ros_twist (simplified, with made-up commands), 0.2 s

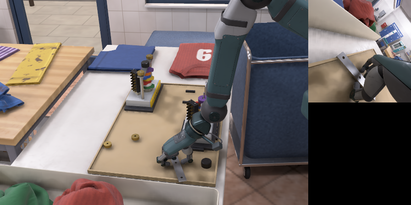R 462 -268 4, -7 -18 -98, 94 -34 0, 20, tips 17 22 106, 17 71 107, 6 43 74. Base. Camera 932 547 805, -38 -77 -52, -88 48 -5

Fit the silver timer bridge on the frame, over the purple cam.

twist: {linear: {x: -0.003, y: -0.001, z: -0.002}, angular: {x: 0.00, y: 0.00, z: 0.00}}
gripper: {position: 0.020}
thumb: {thumb_x: 0.000, thumb_y: 0.000, thumb_z: 0.000}
index: {index_x: -0.003, index_y: 0.003, index_z: 0.007}
middle: {middle_x: 0.000, middle_y: 0.000, middle_z: 0.000}
cmd_vel: {linear: {x: 0.000, y: 0.000}, angular: {z: 0.00}}
